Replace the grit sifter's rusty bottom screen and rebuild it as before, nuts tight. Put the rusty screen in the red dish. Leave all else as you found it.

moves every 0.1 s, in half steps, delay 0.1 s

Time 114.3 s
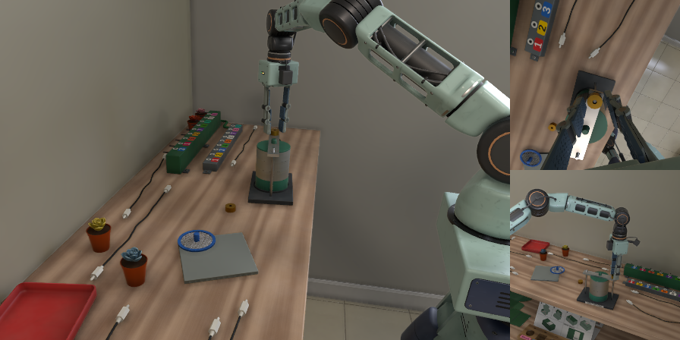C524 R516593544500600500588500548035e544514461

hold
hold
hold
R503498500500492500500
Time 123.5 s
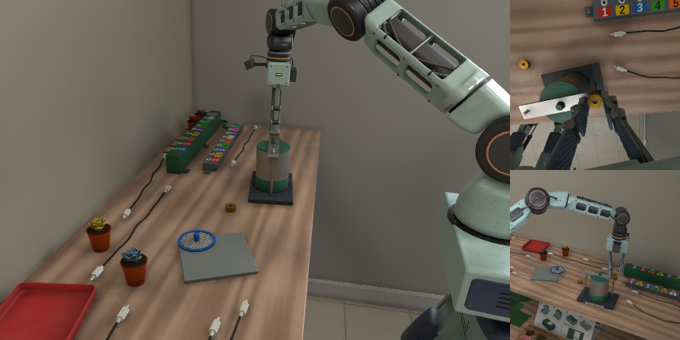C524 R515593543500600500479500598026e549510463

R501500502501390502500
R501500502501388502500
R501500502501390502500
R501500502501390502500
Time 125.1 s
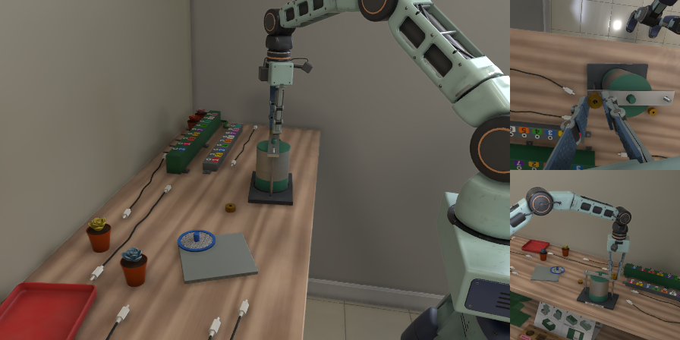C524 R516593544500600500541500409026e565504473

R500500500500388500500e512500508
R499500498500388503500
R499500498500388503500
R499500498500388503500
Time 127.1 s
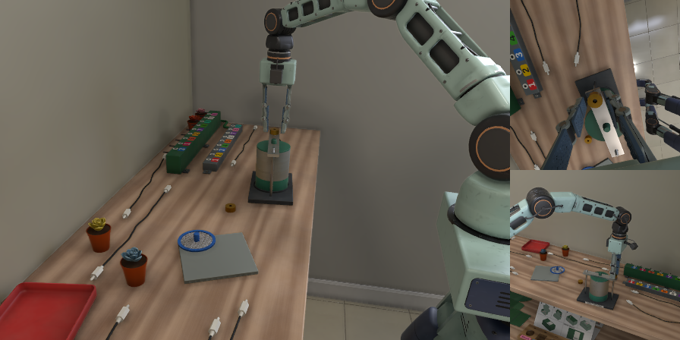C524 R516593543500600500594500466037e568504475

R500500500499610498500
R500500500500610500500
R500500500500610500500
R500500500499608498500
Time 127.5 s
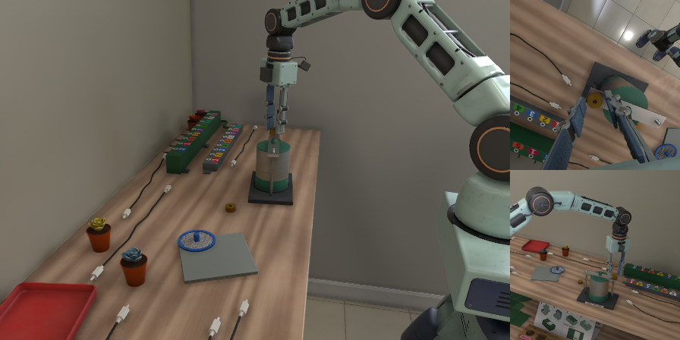C524 R516593543499600500538501408037e565504472

R500500500499610498500
R500500500499610498500
R500500500500608500500
R498500501502610499500
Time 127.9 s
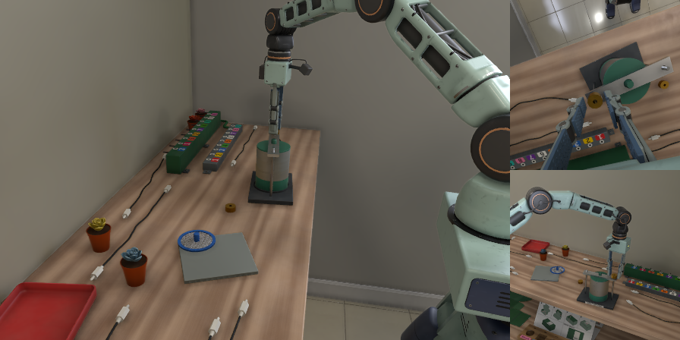C524 R516593544500600500458500409037e561505470

R500500500499610498500
R500500500499608498500
R501502502499610498500
R499500498500610500500
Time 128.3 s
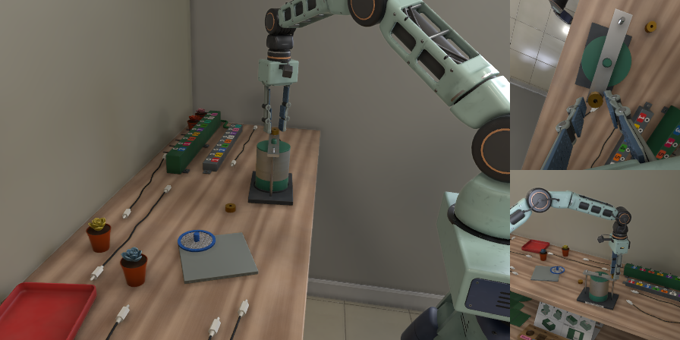C524 R516593544500600500405500470037e557506468

R500500500500608500500e477506485
R500500500500608500500
R500500500499610498500
R500500500499612498500
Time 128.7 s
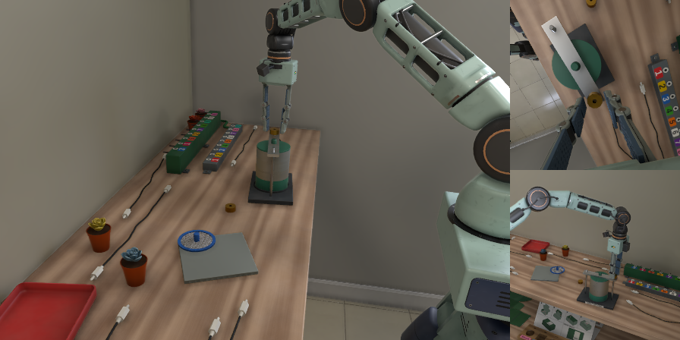C524 R516593543500600500413500549037e552507465

R500500500500610500500
R500500500502610499500
R500500500499610498500
R500502500499610498500
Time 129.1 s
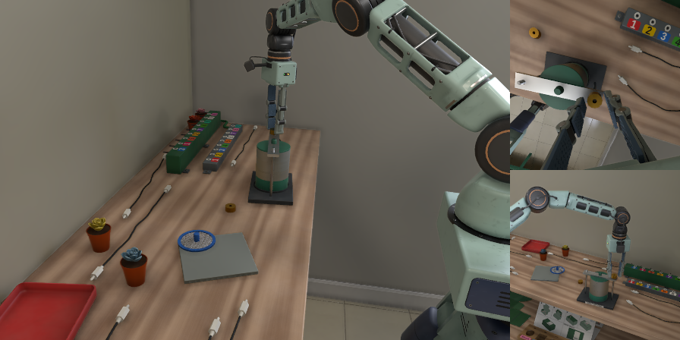C524 R516593543500600500477500597037e549509463

R501502502500608500500
R500500500500610500500
R500500500499610498500
R501500502499608498500
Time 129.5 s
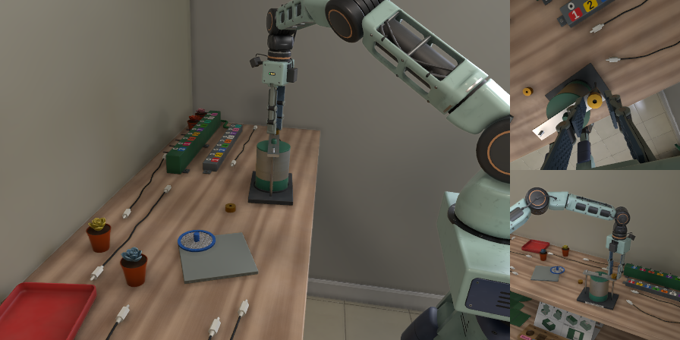C524 R516593543500600500556500583037e546512462

R500500500500584500500
R500500500500542500500
hold
hold
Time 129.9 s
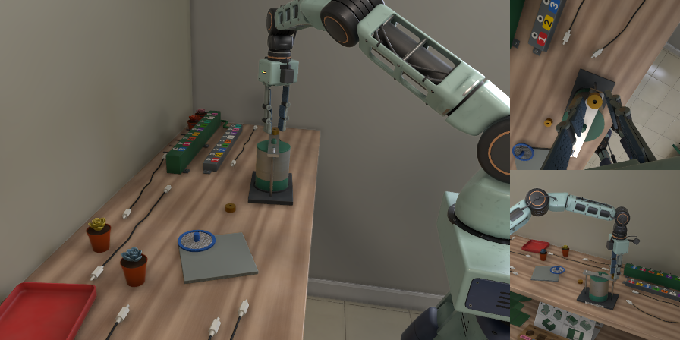C524 R516593544500600500583500555037e544513461

R500500500500500500481
hold
hold
hold
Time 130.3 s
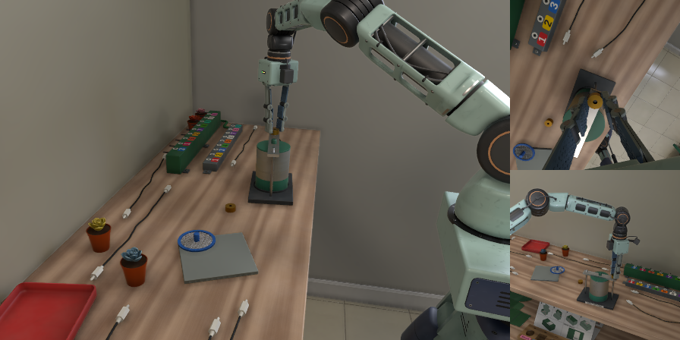C524 R515593543500600500583500555027e544513461

hold
hold
R503500500502478499500
R503500500502442499500
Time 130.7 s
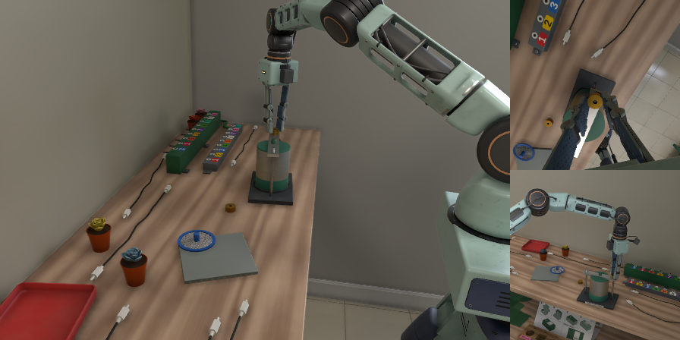C524 R515593543500600500580500560026e545513461

R503500500500418500500e508496504
R503500500500410500500
R503500500500406500500
R503500500500408500500
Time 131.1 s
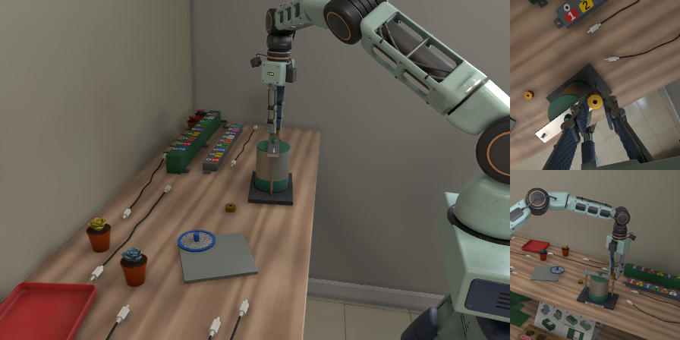C524 R515593543500600500527500596026e547511462

R503500500500408500500
R501500502500408500500
R501500502501408502500
R503500503501410502500
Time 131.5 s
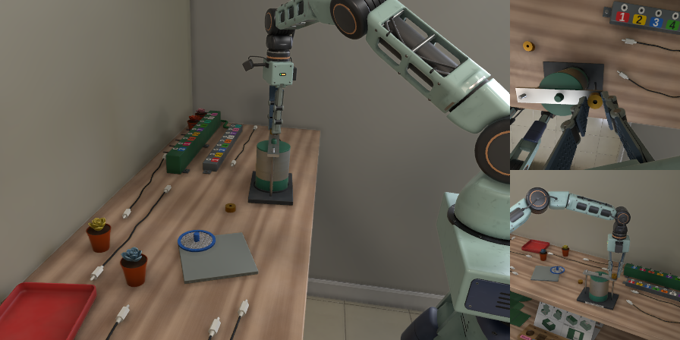C524 R515593543500600500459500591026e550509464

R503500503500404500500
R501498502500394500500
R501498502501390502500
R501496502501388502500
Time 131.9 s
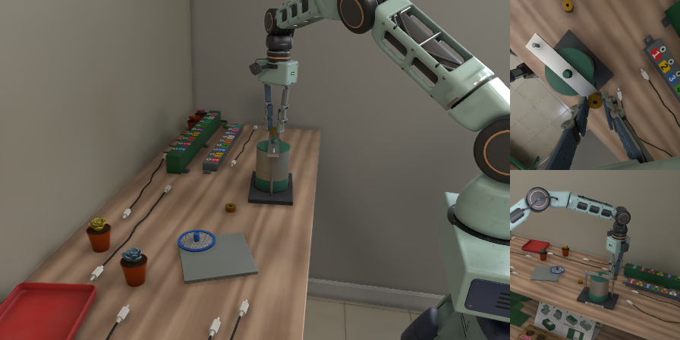C524 R516593543500600500407500537026e553507466

R501496502501388502500
R501494502500390503500
R500494503500390503500
R500494503501388502500e512496508
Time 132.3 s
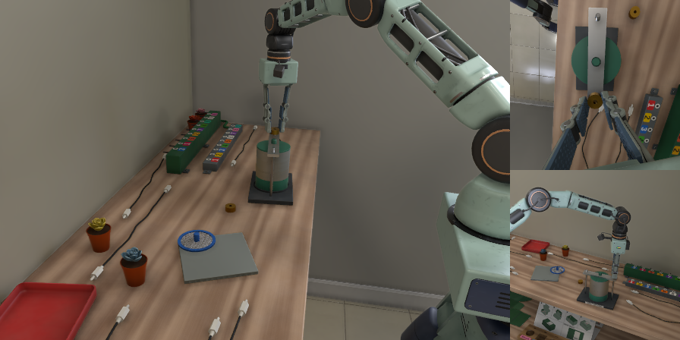C524 R516593543500600500410500456026e558505468

R500492503501412502500
R498492501501458502500
hold
hold
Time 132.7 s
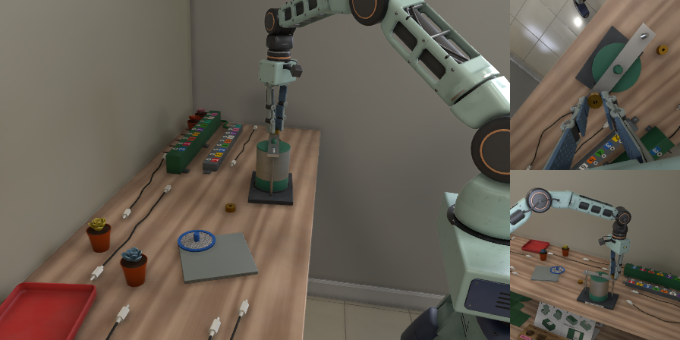C524 R516593543500600500434500425026e559505469

R498492501500462500500
R498492501501424502500
R498492501501410502500
R498492501501408502500
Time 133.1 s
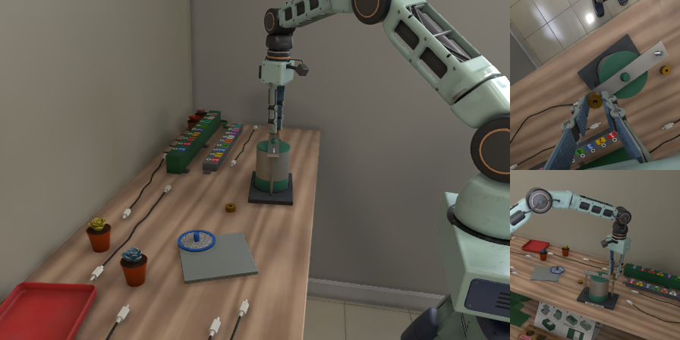C524 R516593543501600500474500403026e561505470

R498492501500408503500
R500494500500414503500
R500502500500446500500
hold
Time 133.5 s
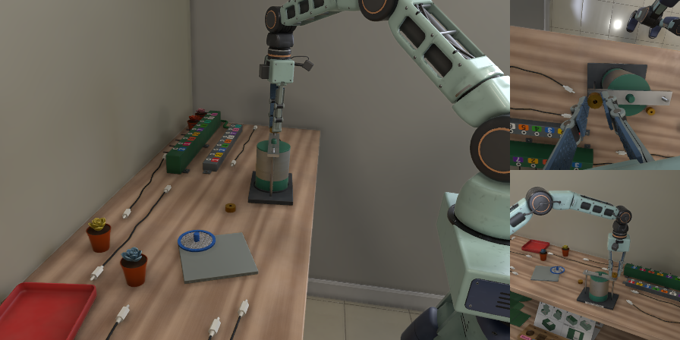C524 R516592544500600500531500405026e564504472

R499500498500498500500
hold
R499496498
R497480497500496500500
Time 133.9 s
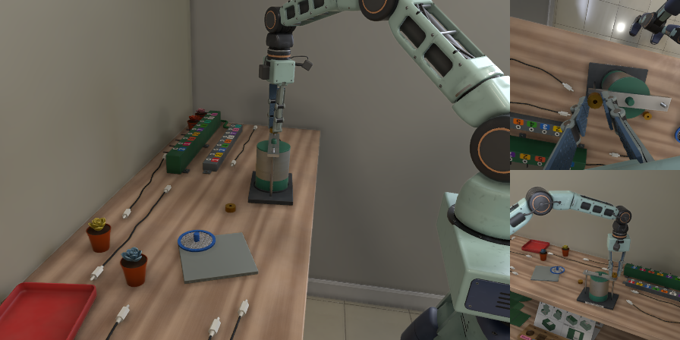C524 R516592544500600500532500405026e564504472

R491462492500488500500
R469464476500476500500
R445480460500468500500
R429498450500464500500
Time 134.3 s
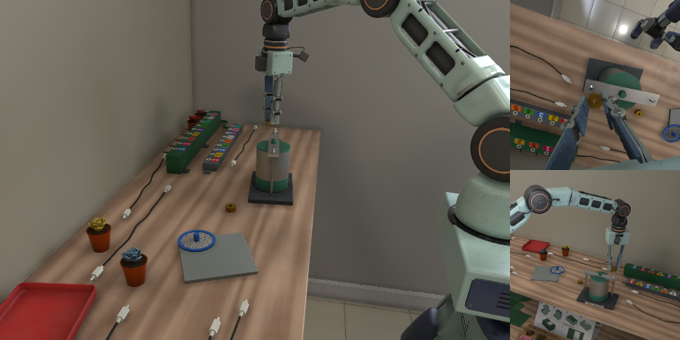C524 R509585539500600500547500412026e562503469

R423510445500462500500
R425524445500460500500
R431536448500462500500
R441552458500462503500
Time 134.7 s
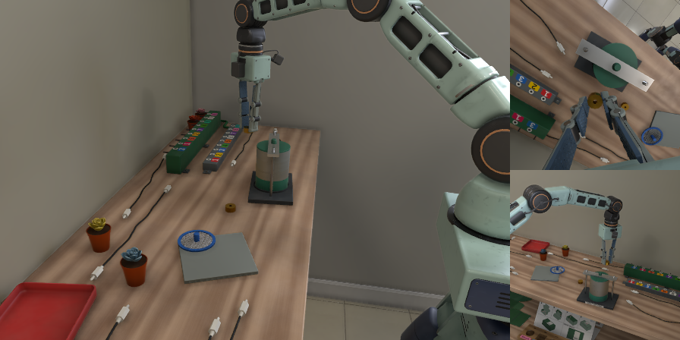C524 R493590527501600500571500429026e555506466

R457568468500462503500
R471584478498462501500
R479590484500462500500
R481594487501462502500
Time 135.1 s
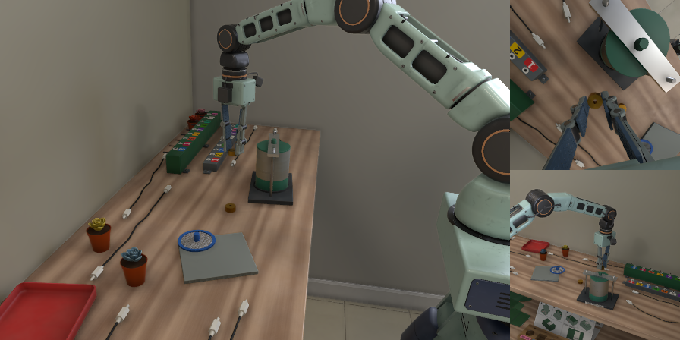C524 R486607521500600500588499452026e550513467

R483592489501464502500
R487584490501466502500
R492572494501472502500
R497544497498484501500
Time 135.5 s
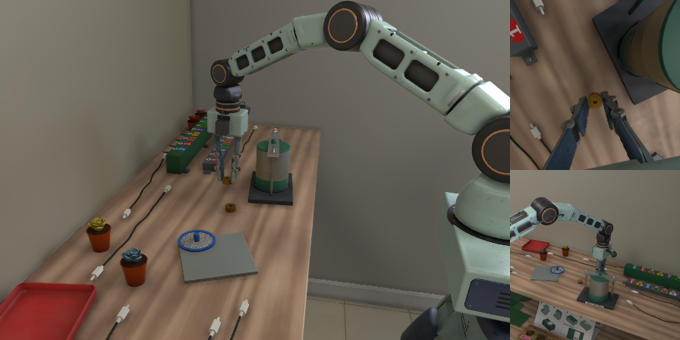C524 R483626519500600500597500476026e547521470

R500524500
R498514501
R500512500
R500506500
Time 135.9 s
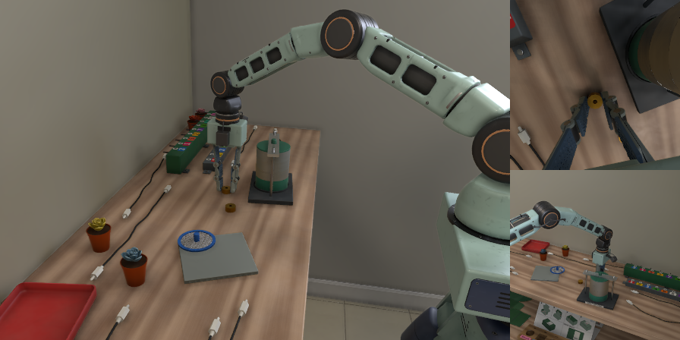C524 R483630519500600500598500478026e546524471

hold
hold
R501502502502500499519
R501500502
hold
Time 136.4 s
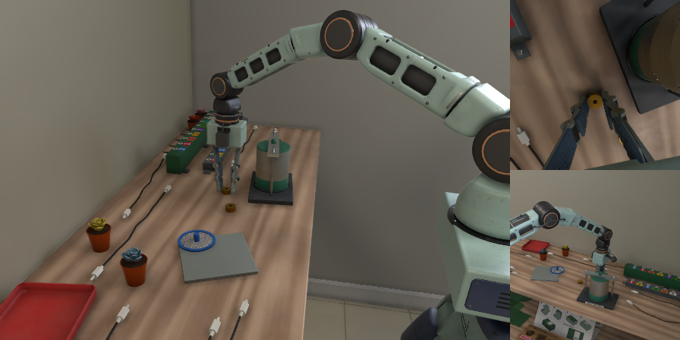C524 R483630519500600500598500478034e546524471

hold
hold
hold
R500472500500498500500
R502440499500496500504
